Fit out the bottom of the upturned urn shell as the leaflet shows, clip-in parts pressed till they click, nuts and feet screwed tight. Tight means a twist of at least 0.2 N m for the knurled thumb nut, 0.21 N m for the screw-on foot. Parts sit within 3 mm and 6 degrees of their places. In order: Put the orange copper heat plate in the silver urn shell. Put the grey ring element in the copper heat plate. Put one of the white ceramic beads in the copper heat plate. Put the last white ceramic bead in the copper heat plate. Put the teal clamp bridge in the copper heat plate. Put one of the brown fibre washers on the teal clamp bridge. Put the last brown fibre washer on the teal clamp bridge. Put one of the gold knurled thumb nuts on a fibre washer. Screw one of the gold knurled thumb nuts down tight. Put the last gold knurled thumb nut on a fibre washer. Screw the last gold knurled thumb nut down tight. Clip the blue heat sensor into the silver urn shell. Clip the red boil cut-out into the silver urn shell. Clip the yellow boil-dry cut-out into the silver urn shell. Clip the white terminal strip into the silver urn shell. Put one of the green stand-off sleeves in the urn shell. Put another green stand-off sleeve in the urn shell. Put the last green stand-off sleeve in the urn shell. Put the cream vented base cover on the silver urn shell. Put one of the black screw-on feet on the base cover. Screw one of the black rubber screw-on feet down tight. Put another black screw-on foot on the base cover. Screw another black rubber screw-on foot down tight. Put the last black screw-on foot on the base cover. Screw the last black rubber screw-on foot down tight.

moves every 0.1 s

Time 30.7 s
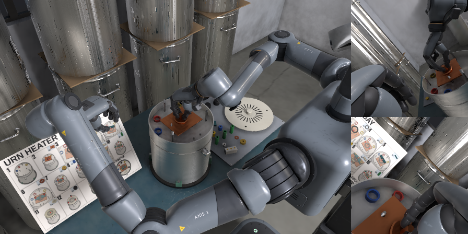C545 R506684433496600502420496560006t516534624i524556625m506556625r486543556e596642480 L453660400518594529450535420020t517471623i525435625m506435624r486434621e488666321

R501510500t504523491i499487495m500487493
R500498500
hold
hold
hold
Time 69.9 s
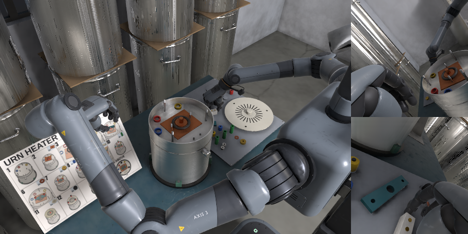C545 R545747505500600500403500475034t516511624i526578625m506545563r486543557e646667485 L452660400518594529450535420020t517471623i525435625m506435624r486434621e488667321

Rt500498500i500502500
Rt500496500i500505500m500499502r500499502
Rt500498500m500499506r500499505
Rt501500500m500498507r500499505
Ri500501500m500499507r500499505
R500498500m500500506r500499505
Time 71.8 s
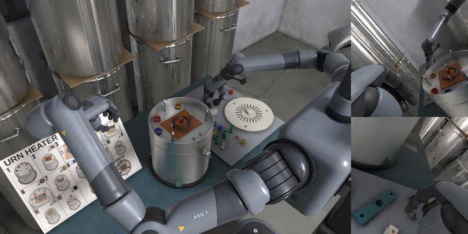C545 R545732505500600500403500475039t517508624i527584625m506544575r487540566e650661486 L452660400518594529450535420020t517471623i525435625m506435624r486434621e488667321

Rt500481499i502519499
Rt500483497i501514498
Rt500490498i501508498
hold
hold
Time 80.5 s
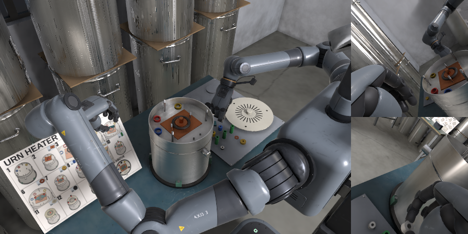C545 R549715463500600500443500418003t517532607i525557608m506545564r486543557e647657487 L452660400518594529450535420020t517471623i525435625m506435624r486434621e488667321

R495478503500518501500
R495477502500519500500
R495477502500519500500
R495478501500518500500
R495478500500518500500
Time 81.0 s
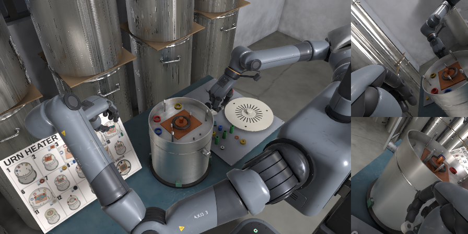C545 R546703464500600500418500443003t517532607i525557608m506545564r486543557e653651487 L452660400518594529450535420020t517471623i525435625m506435624r486434621e488667321

R494477501500519500500
R494477501500519500500
R495477500500519500500
R495478499500518500500
R494479500500518500500
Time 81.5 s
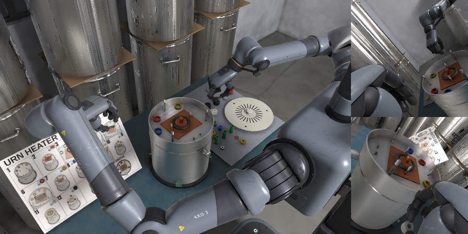C545 R543690464500600500403500475003t517532607i525557608m506545564r486543557e655645487 L452660400518594529450535420020t517471623i525435625m506435624r486434621e488667321

R493481499500519500500
R492483497501519500500
R491485496501519500500e487497503
R490487494500518500500e484496504
R490489493500518500500e480499504
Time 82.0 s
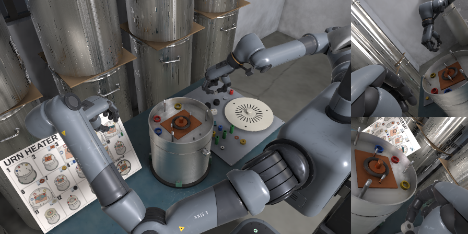C545 R538682462500600500401500511003t517532607i525557608m506545564r486543557e649643489 L452660400518594529450535420020t517471623i525435625m506435624r486434621e488667321

R489491492500519500500e477504503
R487492491500519500500
R487496489500519500500
R486498487501518500500
R485500486501518500500
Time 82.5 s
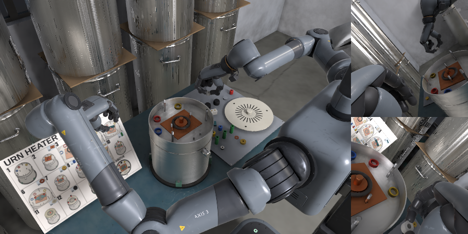C545 R530679456500600500411500546003t517532607i525557608m506545564r486543557e634646490 L452660400518594529450535420020t517471623i525435625m506435624r486434621e488666321

R484502485501519500500
R484502485501519500500
R484503484500518500500e459498492
R483503484500518500500e460498490
R483503484501518500500e459500486
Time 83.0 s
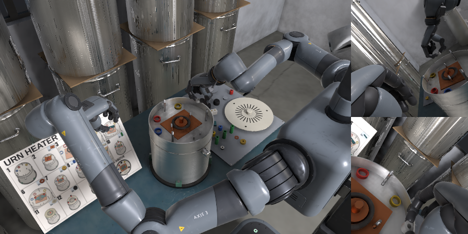C545 R521680447500600500433500574003t517532607i525557608m506545564r486543557e611647487 L452660400518594529450535420020t517471623i525435625m506435624r486434621e488667321

R485505485501518500500e464493486
R488508488500516500500e472487488
R492511493500510500500t503507497e483488492
R496514496e492490496
R499510498e499493500
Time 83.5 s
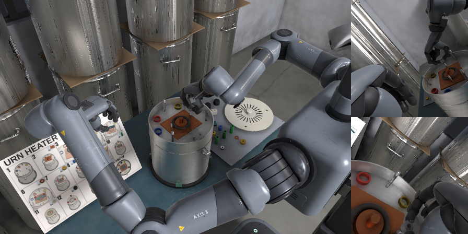C545 R516686442501600500448500586003t518532607i525557608m506545564r486543557e598642482 L452660400518594529450535420020t517471623i525435625m506435624r486434621e488666321

hold
hold
hold
R500500500500500501500
R501501500501500502500
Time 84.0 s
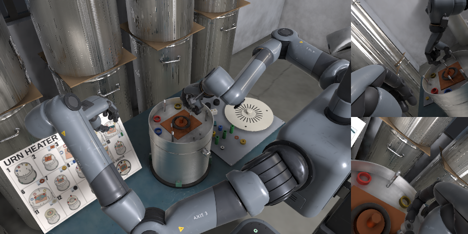C545 R516686442499600500448499586003t518532607i525557608m506545564r486543557e599641482 L452660400518594529450535420020t517471623i525435625m506435624r486434621e487667321

R501502500503500503500
R500503501503500504500
R500504500502500503500
R501506500
R501506500
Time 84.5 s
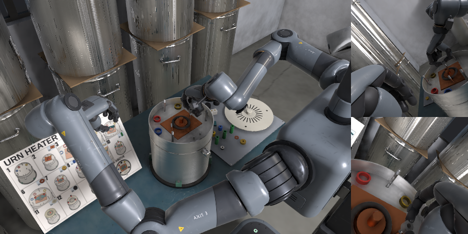C545 R516689443495600504449494586003t518532607i525557608m506545564r486543557e599642482 L452660400518594529450535420020t517471623i525435625m506435624r486434621e487668321

R500506500
R500506500
R500506500
R500505500
R500505500
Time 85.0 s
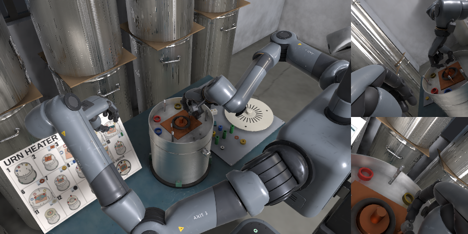C545 R516692443495600504448494585003t518532607i525557608m506545564r486543557e599644482 L452660400518594529450535420020t517471623i525435625m506435624r486434621e487668321

R500505500
R500506500
R500506500
R500505500
R500505500
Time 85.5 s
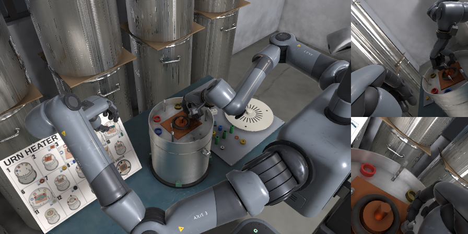C545 R516695443495600504448494585003t518532607i525557608m506545564r486543557e599645482 L452660400518594529450535420020t517471623i525435625m506435624r486434621e487668321

R500506500
hold
hold
R500501501t501506498i499494498
Rt501503499i500497499
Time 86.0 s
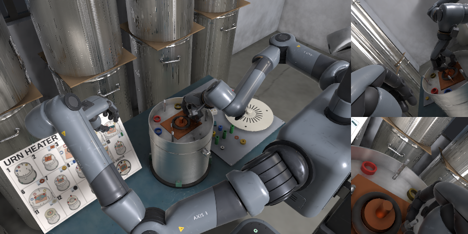C545 R516696443495600504448494585003t518532607i525557609m506545564r486543557e599646482 L452660400518594529450535420020t517471623i525435625m506435624r486434621e487668321

Rt500499500i500501500
hold
Rt500498500i500502499
Rt500497500i500502499
Rt500495501i500504500
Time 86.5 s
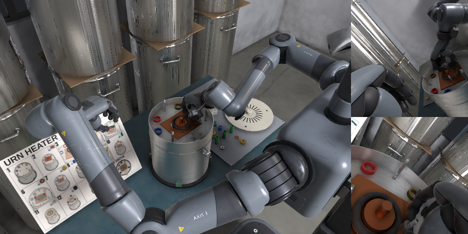C545 R516696443495600504448494585007t518529606i525560608m506545564r486543557e599646482 L452660400518594529450535420020t517471623i525435625m506435624r486434621e487668321

Rt500495501
hold
R501493499t500496501
R501483499t500495501i500503500m500500501r500500501e499491500
R501476504501498500500t500498500i501505500m500499505r500499505e504484503
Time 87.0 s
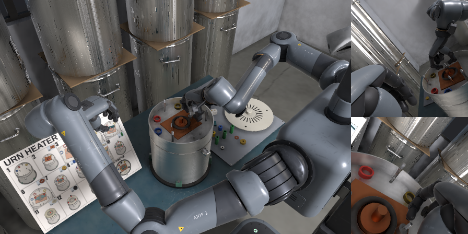C545 R516691443495600504448494585015t518523607i525564609m506545564r486543557e599644482 L452660400518594529450535420020t517471623i525435625m506435624r486434621e487667321

R503473511501494500500t500501500m500498507r500497506
R506479518502489500500m500499508r500498507
R508487524502484501500m500500506r500499505
R509494527502482500500r500500504
R509495528503481500500
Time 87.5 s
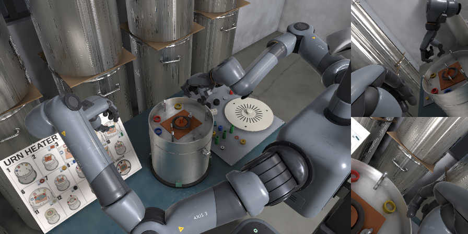C545 R520683455494600507428490569014t518525607i526567609m506544574r487540566e614639488 L452660400518594529450535420020t517471623i525435625m506435624r486434621e487668321

R509496527502481501500m500500501
R509498526502482501500
R509501524502482501500e538495503
R509503522502482501500e536494501
R510507519503482500500
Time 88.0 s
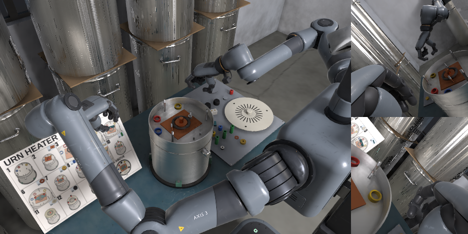C545 R525683468490599509409487538014t518525607i526567609m506543574r487540566e636636490 L452660400518594529450535420020t517471623i525435625m506435624r486434621e487667321

R510511516503482500500
R509514514502481501500
R510517511502482501500
R510520508502482500500
R510523506502482500500
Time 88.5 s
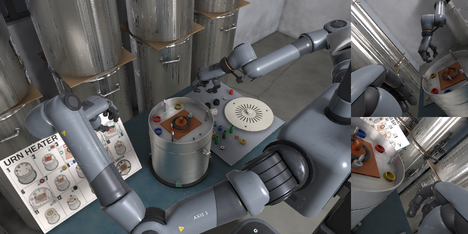C545 R530692474486598510401485503014t518525607i526567609m506543574r487540566e648637489 L452660400518594529450535420020t517471623i525435625m506435624r486434621e487667321

R510526504503482501500
R510527501503481501500
R510528500502482500500
R509527498502482500500
R510526496503481500500e497494500
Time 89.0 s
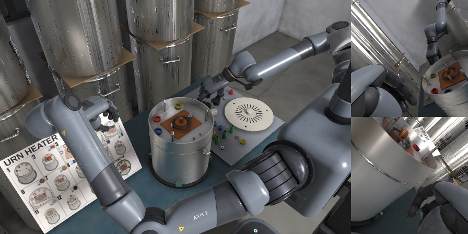C545 R535708474482598509406485468014t518525607i526567609m506543574r487540566e652638488 L452660400518594529450535420020t517471623i525435625m506435624r486434621e487667321

R510525494503481501500e495491501
R510524492503482501500e493493501
R510524491503482500500e492498502
R510524489503481499500e492505502
R509522487503481500500
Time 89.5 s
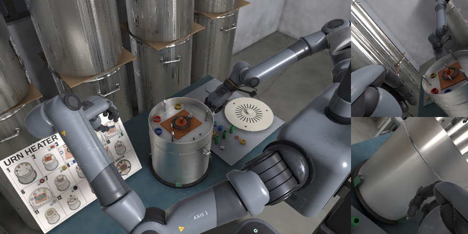C545 R540721469478597508424488436014t518525607i526567609m506543574r487540566e648636489 L452660400518594529450535420020t517471623i525435625m506435624r486434621e487667321

R510521485503481500500
R510520483503481500500
R510520481502481500500
R510520480502482500500
R510519480503482500500
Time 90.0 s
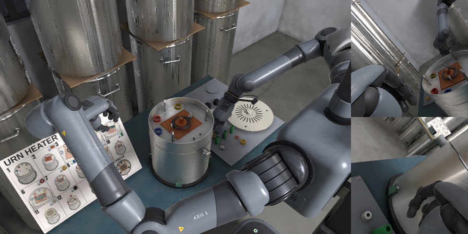C545 R546733459475597504451491413014t518525607i526567609m506543574r487540566e645644489 L452660400518594529450535420020t517471623i525435625m506435624r486434621e487668321

R509518481503482500500e490510501
R507514485502486500500
R505510490501491500500
R504506494501495500500
hold
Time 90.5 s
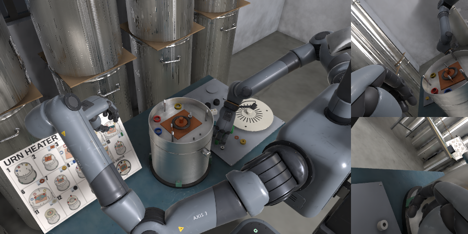C545 R549739453474597502469494405014t518525607i526567609m506543574r487540566e642649490 L452660400518594529450535420020t517471623i525435625m506435624r486434621e487668321

hold
R501507497e496500500 Le502496498
R503515494
R503522494
R503525495
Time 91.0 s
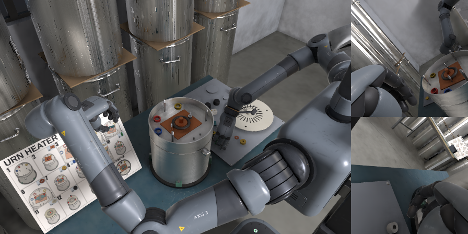C545 R550746450474597502469494405014t518525607i526567609m506543574r487540566e640651489 L452660400518594529450535420020t517471623i525435625m506435624r486434621e488667321

R502521497
R501516499
R500508500
R500502500
hold
